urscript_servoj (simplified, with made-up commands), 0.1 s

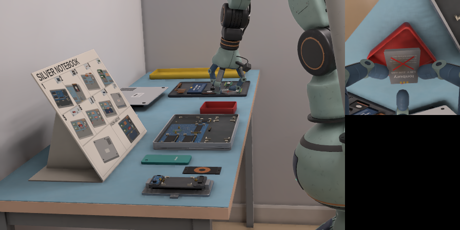R joints 42 14 125 26 20 -92, 318 -292 77, 22 -14 -96, 88 46 13, 40, tips 0 -29 133, 26 16 133, -20 12 131. Torso joints 209. Base. Camera -124 1361 435, 34 -91 -24, -94 -34 -5
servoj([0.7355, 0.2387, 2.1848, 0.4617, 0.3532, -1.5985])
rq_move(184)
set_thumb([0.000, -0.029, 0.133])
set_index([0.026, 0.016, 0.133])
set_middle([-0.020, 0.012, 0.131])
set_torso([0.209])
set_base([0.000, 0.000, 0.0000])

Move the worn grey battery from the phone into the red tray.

servoj([0.7308, 0.2538, 2.1688, 0.4540, 0.3519, -1.5874])
rq_move(211)
set_thumb([0.000, -0.025, 0.131])
set_index([0.022, 0.011, 0.130])
set_middle([-0.021, 0.013, 0.131])
